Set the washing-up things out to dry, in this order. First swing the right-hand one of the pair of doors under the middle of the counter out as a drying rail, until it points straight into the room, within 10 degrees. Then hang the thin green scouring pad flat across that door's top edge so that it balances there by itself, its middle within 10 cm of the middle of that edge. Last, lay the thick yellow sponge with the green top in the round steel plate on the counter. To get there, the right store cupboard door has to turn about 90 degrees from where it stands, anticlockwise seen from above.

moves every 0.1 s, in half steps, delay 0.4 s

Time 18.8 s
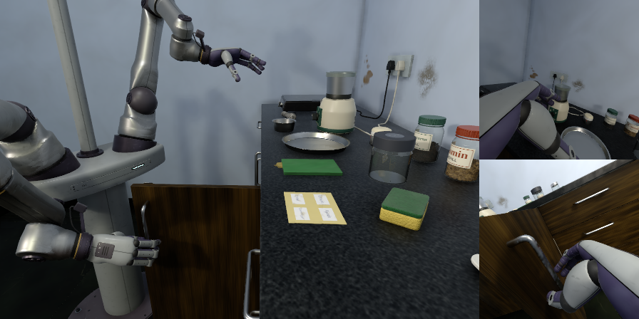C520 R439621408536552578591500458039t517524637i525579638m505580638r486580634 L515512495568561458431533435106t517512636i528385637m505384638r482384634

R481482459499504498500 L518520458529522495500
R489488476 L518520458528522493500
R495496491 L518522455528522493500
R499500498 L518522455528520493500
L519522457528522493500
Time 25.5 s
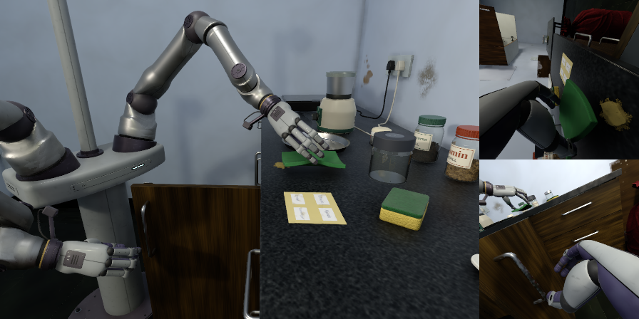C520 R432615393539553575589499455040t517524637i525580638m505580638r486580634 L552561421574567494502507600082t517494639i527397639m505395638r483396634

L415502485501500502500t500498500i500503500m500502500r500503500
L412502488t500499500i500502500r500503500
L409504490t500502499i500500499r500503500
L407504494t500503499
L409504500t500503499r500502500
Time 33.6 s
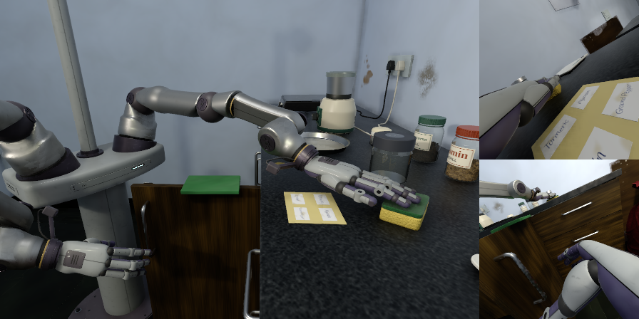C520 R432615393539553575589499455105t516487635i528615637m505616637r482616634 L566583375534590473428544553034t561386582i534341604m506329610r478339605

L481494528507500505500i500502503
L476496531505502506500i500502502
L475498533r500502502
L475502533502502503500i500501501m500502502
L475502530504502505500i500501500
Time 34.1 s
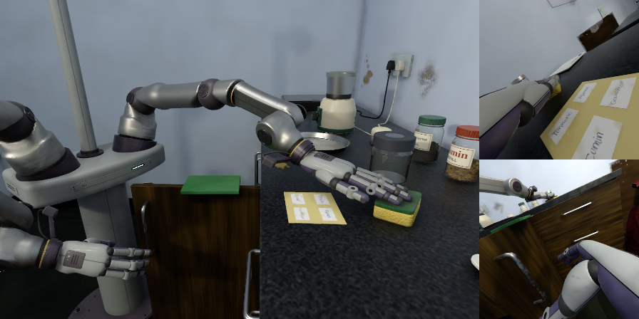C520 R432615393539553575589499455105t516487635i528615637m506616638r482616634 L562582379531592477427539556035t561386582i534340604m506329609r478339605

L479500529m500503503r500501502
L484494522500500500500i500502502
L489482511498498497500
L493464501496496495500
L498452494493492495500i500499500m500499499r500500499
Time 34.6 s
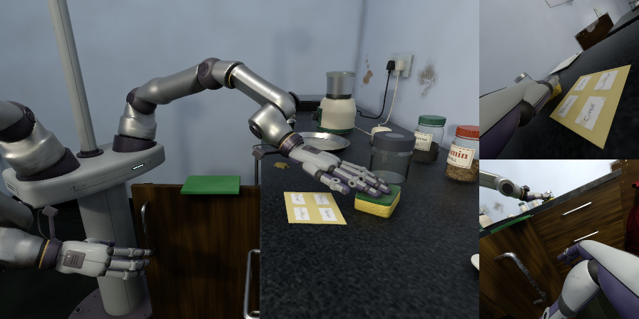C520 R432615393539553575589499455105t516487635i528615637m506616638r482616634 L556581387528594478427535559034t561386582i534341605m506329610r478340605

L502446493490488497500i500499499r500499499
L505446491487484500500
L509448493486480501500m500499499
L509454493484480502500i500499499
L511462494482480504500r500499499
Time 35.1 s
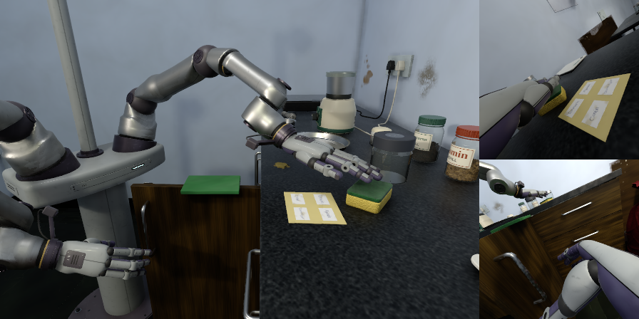C520 R432615393539553575589499455105t516487635i528615637m506616637r482616634 L554574389531592476427540555032t561386582i533342606m506332612r478341607

L511468494482480504500r500500499
L509476495484484502500
L506486498488490501500
L503492498496494501500
hold
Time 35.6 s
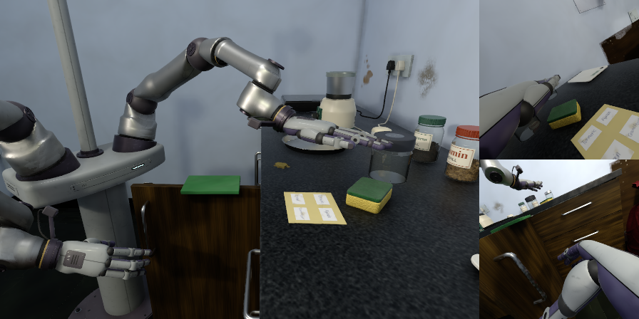C520 R432615393539553575589499455105t516487635i528615637m506616637r482616634 L557561387534588468418545535034t561386582i534341605m505330611r478339606

L499500498500500500500r500500501
hold
hold
Li500501501
Lt511508505i499506507m500503503
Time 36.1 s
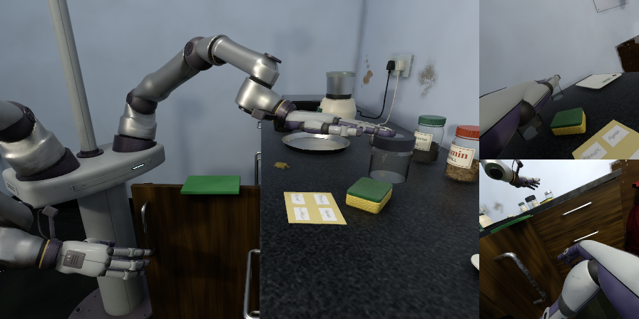C520 R432615393539553575589499455105t516487635i528615637m505616637r482616634 L558557386536586464414546524034t561386582i534340605m506330611r478340605

Lt524535522i498514514m500513512r501505505
Lt515567542i496530525m500528521r502521518
Lt478591548i496537525m500541521r503527521
Lt435592533m500537514r503528517
Lt445560513i498515507m500525506r502519510
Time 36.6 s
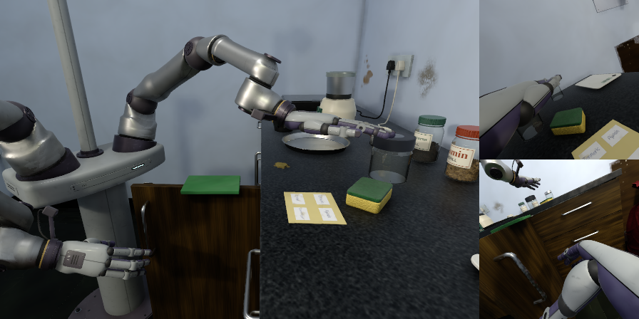C520 R432615393539553575589499455105t516487635i528615637m505616637r482616634 L558557386536586464414546524036t568390585i533344609m506332613r478340607

Lt465530499m500512502r501514506
Lt487512497r501511503
hold
L504498499496496501500
L508496497490490503500
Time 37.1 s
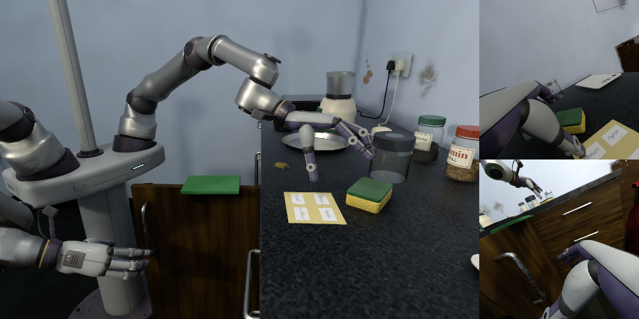C520 R432615393539553575589499455105t516487635i528615637m505616638r482616634 L558557386536586464414546524106t523507637i528385637m505382638r482377633

L509494495485484504500
L511494494482480506500
L513492495479478506500
L513492495478478504500
L511492494480480503500
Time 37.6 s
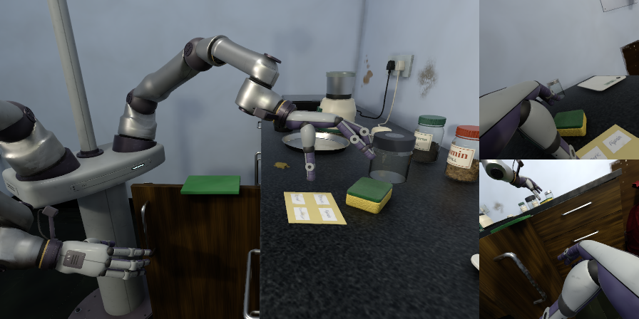C520 R432615393539553575589499455105t516487635i528615637m505616638r482616634 L559556385537585462413545517106t517513636i528385637m505384638r482384634

L512492496480480503500
L510492497478480504500
L509496495477480503500
L509496495478480502500
L510498497477480503500
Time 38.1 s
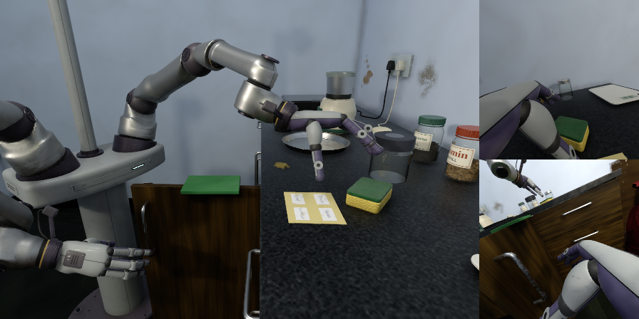C520 R432615393539553575589499455105t516487635i528615637m505616637r482616634 L563554384542578453410541488106t517513636i528385637m506384638r482384634

L512500499477480503500
L509502498478482502500
L508502497478482502500
L509504498478482502500
L509510495477482500500
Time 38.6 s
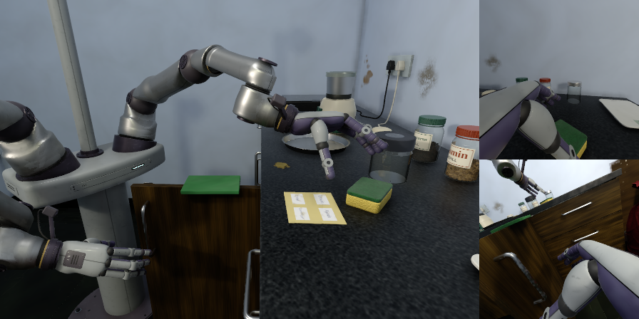C520 R432615393539553575589499455105t516487635i528615637m505616637r482616634 L566552383549568445413533463106t517513636i528385637m505384638r482384634

L511514494479484499500
L512530493485490497500
L514548492489494496500
L513552490492498493500
L509544493495502494500
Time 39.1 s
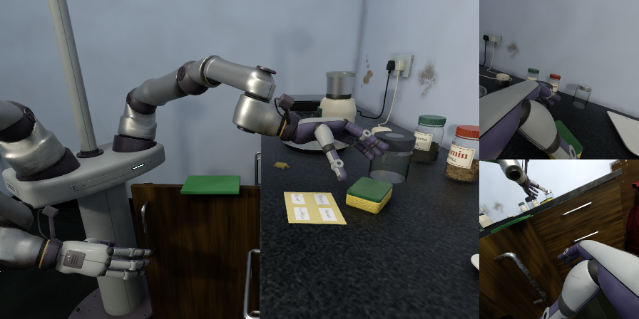C520 R432615393539553575589499455105t516487635i528615637m505616637r482616634 L569554382557557442420523444106t517513636i528385637m506384638r482384634

L506536495
L503530498
L500516497
L500506500500502500500
hold
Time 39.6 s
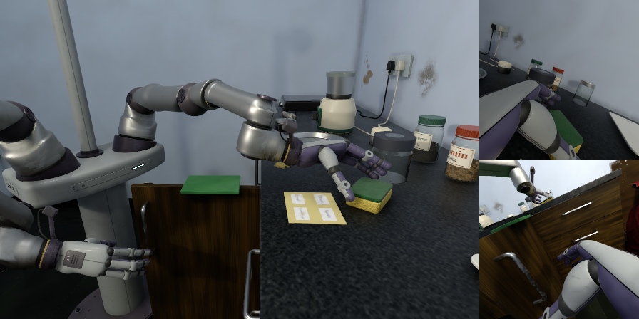C520 R432615393539553575589499455105t516487635i528615637m506616637r482616634 L572566380561550439423521440106t517513636i528385637m506384638r482384634

hold
Lt499496501i500503501m500503500r500503500
Lt499490501i499508501m500509500r501508500
Lt500487501i499511501m500512500r501512500
Li499511500m500511500r501512500
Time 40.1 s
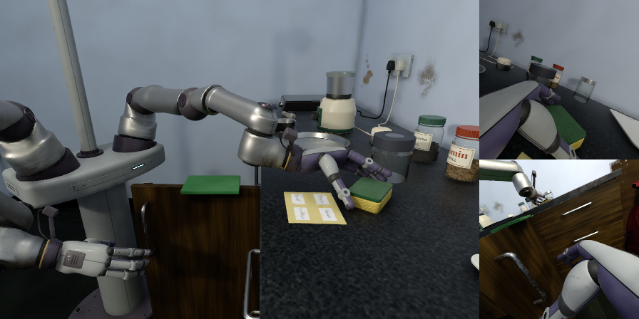C520 R432615393539553575589499455105t516487635i528615637m506616637r482616634 L572568379561550438422522441106t517513636i528385637m506384638r482384634

Li499509500m500512500r501511500
Li500503500m500510500r500505500
Lt499495499i500503500m500505500r500504500
Lt499496500m500504500
Lt499495500
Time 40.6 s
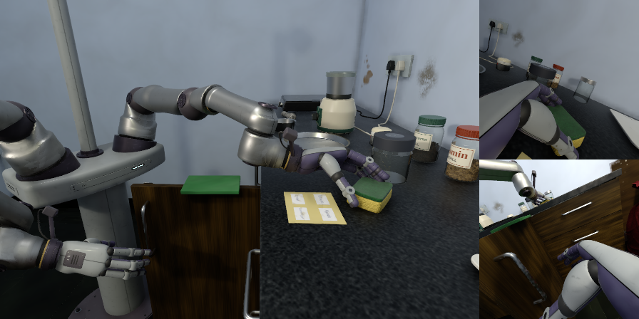C520 R432615393539553575589499455105t516487635i528615637m505616637r482616634 L572568379561550438422522441087t517500639i527398639m505395638r484397634

Lt500495500i500502500
hold
Lt500497501i500499500m500501500r500504500
Lt500493501i500501500m500503500r500505500
Lt500488501i500504500m500504500
L500498500t500488500m500505499
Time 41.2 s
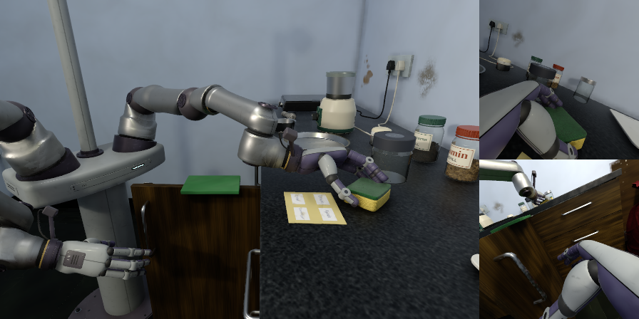C520 R432615393539553575589499455105t516487635i528615637m505616637r482616634 L572568379561550438422522441080t517498637i527403639m506400638r484401634

L498486501500502500500i500503500
L497470505499504498500t500491500i500503500m500505500r500504500
L495458514i500503500m500506500r500505500
L493454521t499494500i500502500r500505500
L492460522500498500500t499496500i500500499r500505500
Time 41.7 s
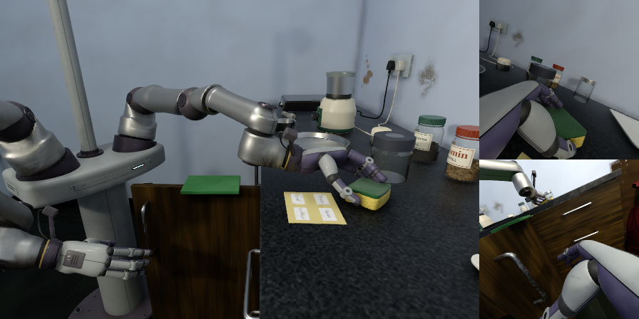C520 R432615393539553575589499455105t516487635i528615637m505616637r482616634 L572567379560550438422522442071t518492637i526407639m506401638r484404634

L492472516t499498500i500499500r500505500
L496486508500498500500i500498500
Lt499498500m500503500
L500500500t499498500i500499500
Li500499500
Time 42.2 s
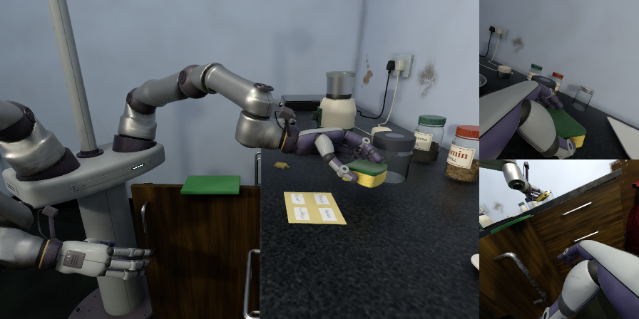C520 R432615393539553575589499455105t516487635i528615637m506616637r482616634 L570556384560549437422522442069t518492637i526409638m506403638r484406634

L500500503
L494494518500494500500t499495500
L484486538500488503500t499493500i500501500
L477484561500482503500m500504500
L475490581501478502500
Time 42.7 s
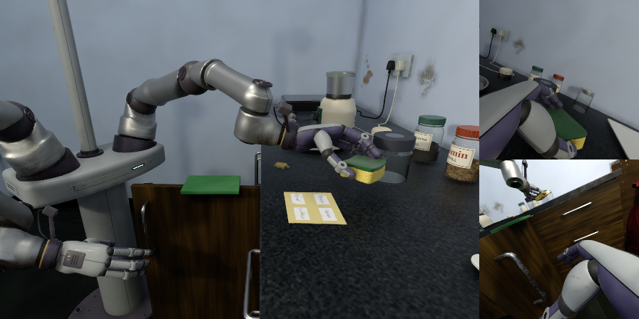C520 R432615393539553575589499455105t516487635i528615637m506616638r482616634 L570555384561549437422522441073t517495637i526407638m505403638r484407634

L477494597501478502500t499495500
L483500605501480502500t499496500i500499500m500503500
L494502609503482500500t499497500
L500502607503484500500
L504502609500486500500t499497500i500499500m500502499
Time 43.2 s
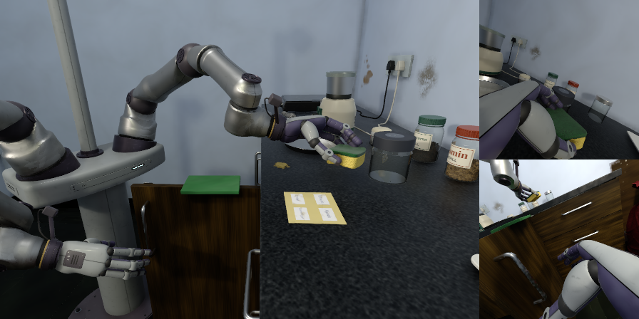C520 R432615393539553575589499455105t516487635i528615637m505616637r482616634 L565553400569550447431521431072t517494637i526408638m505404638r484407634

L505502610500486500500
L507502609500486500500
L507500606500486500500
L507500606502486499500t500495500m500503500
L507502606502484499500i500501500
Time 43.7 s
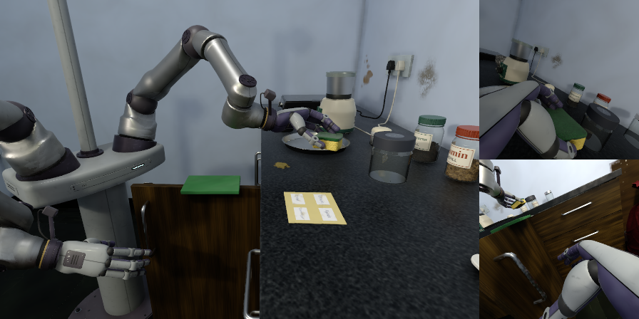C520 R432615393539553575589499455105t516487635i528615637m505616637r482616634 L564553433576550459443521421074t517495637i526407638m505403638r484407634

L507506606500484500500
L507514603500484497500
L506536582500492500500i500499500
L503558556t499496500
L502558529501506502500
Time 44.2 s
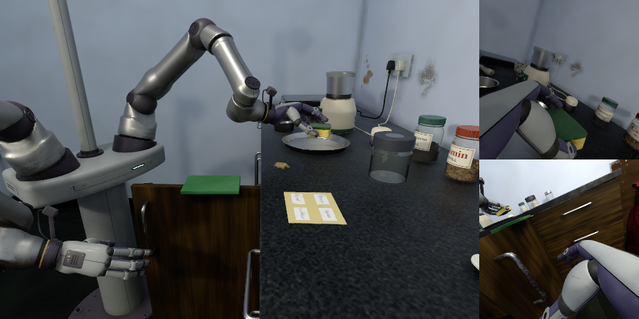C520 R432615393539553575589499455105t516487635i528615637m506616637r482616634 L566553460581549468453522414074t517495637i526407638m506403638r484407634

L502548509501510502500
L501526502t499496500
hold
hold
hold
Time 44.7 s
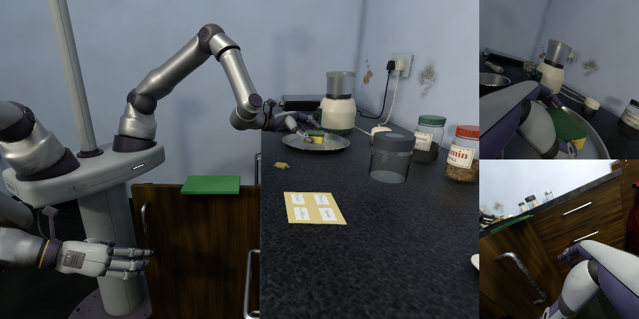C520 R432615393539553575589499455105t516487635i528615637m506616637r482616634 L567566476581550469453522414075t517496637i526406638m505403638r484408634

Lt499498501i500498500m500501500r500501500
Lt499505501i501490501m500493501r499491501
Lt500512500i502482500m500485500r498482500
Lt500513499i502483499m500484500r498483499
Lt500510498i501490498m500488499r499488499
Lt500504499m500495499r499492499
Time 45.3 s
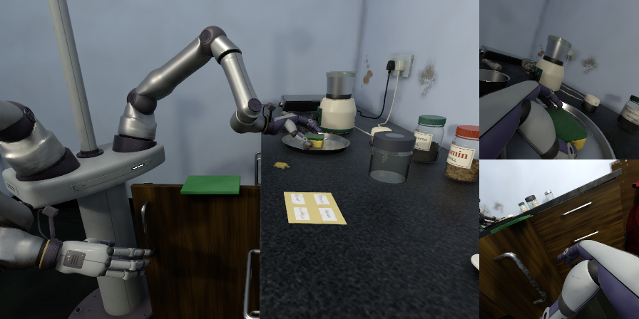C520 R432615393539553575589499455105t516487635i528615637m506616638r482616634 L567567476581550469453522414076t517497637i526406638m505403638r484408634

hold
Lr500498500
hold
hold
L500492500
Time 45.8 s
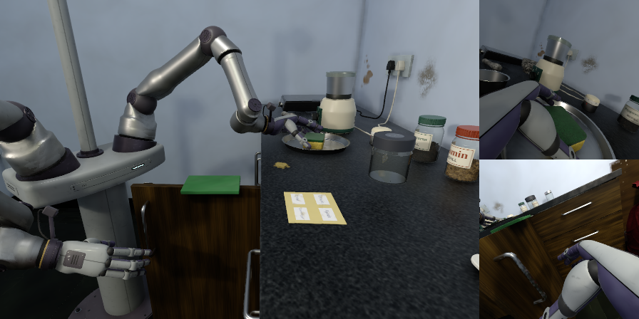C520 R432615393539553575589499455105t516487635i528615637m505616637r482616634 L567567476581550468453522414106t517513636i528386638m506384638r483386634

L500476500
L497460500
L491450502
L478442507499500498500
L463432511
L446434515502498499500
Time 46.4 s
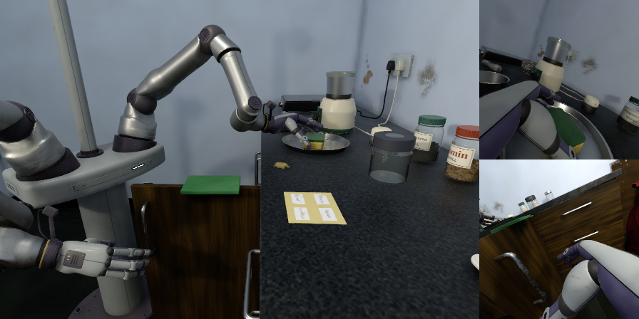C520 R432615393539553575589499455105t516487635i528615637m505616638r482616634 L567563476581550468453522414106t517513636i528386637m505384637r482384634

L428442518501496502500
L420454522501494504500
L420462522502496506500
L434474519502498506500
L451484515501498504500
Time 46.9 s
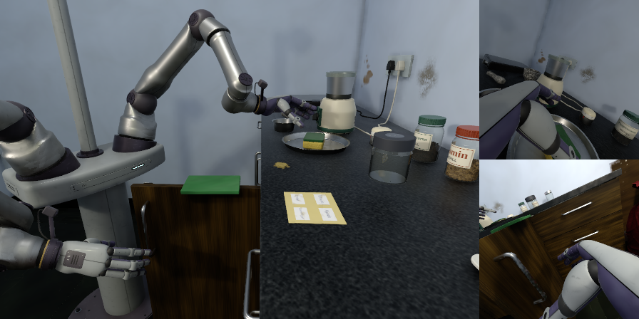C520 R432615393539553575589499455105t516487635i528615637m505616637r482616634 L557546479581549469454522414106t517513636i528386637m505384637r482384634

L469492509
hold
hold
hold
hold
